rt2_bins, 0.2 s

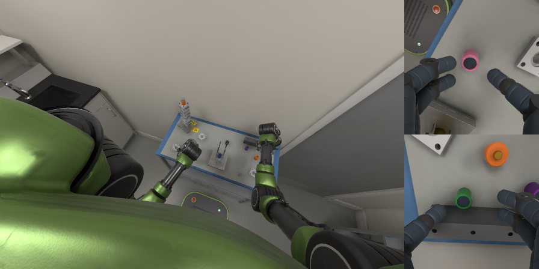R 573 -243 80, 1 1 -100, -16 99 1, 58, tips 0 -39 145, 12 37 146, -12 36 146. L 375 192 75, 0 0 -100, 87 50 0, 35, tips 0 27 146, 12 -25 147, -12 -25 147. Base. Camera 96 23 910, 46 17 -87, 34 -94 0

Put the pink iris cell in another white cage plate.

0 130 124 126 128 129 123 138 128 128 128 128 128 128 128 128 128 128 128 128 128 128 128 184 128 128 128 128 128 128 128 128 128 128 128 128
